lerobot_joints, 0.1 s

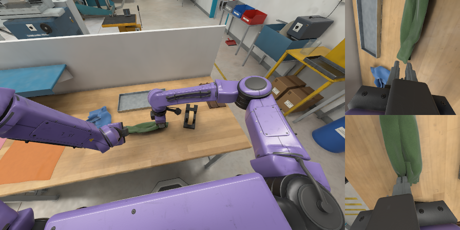R joints 95 20 75 98 -60 -91 17, 452 -10 62, -1 0 -100, 100 -6 -1, 2. L joints 150 10 15 142 -135 -36 65, 436 189 86, 57 0 -82, -82 -1 -57, 18. Torso joints 758. Base. Head -10 55. Camera 121 -12 623, 56 -10 -82, -17 -98 0
{"right_j1.pos": 94.8, "right_j2.pos": 20.2, "right_j3.pos": 75.0, "right_j4.pos": 98.0, "right_j5.pos": -59.7, "right_j6.pos": -91.0, "right_j7.pos": 17.1, "right_grip.pos": 2, "left_j1.pos": 150.2, "left_j2.pos": 9.7, "left_j3.pos": 14.7, "left_j4.pos": 141.7, "left_j5.pos": -134.9, "left_j6.pos": -35.5, "left_j7.pos": 65.0, "left_grip.pos": 19, "t1.pos": 757.8, "forward.pos": 0.0, "left.pos": 0.0, "turn_left.pos": 0.0, "pan.pos": -9.9, "tilt.pos": 55.0}

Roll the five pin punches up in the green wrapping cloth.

{"right_j1.pos": 93.3, "right_j2.pos": 18.2, "right_j3.pos": 76.1, "right_j4.pos": 90.5, "right_j5.pos": -55.0, "right_j6.pos": -93.4, "right_j7.pos": 10.4, "right_grip.pos": 1, "left_j1.pos": 150.2, "left_j2.pos": 9.7, "left_j3.pos": 14.7, "left_j4.pos": 141.7, "left_j5.pos": -134.9, "left_j6.pos": -35.5, "left_j7.pos": 65.0, "left_grip.pos": 19, "t1.pos": 757.8, "forward.pos": -0.2, "left.pos": 0.0, "turn_left.pos": 0.0, "pan.pos": -9.9, "tilt.pos": 55.0}
